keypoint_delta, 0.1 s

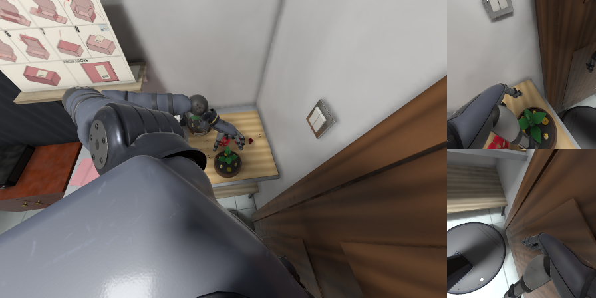R 183 731 -128, -34 90 -27, 60 43 68, 96, tips 15 -12 123, 21 106 124, 4 106 125, -13 107 122, -28 104 102. L 21 560 327, 3 94 -34, -99 0 -11, 96, tips 15 12 123, 23 -102 125, 7 -106 125, -10 -40 66, -22 -39 59. Base. Head 51 60. Camera 1538, 0 87 50, 100 0 0

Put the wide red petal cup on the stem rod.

R500500500 L490509518512505501506504533t500500500i500496499m500500500r500500500l500500500 B500500500 E499500
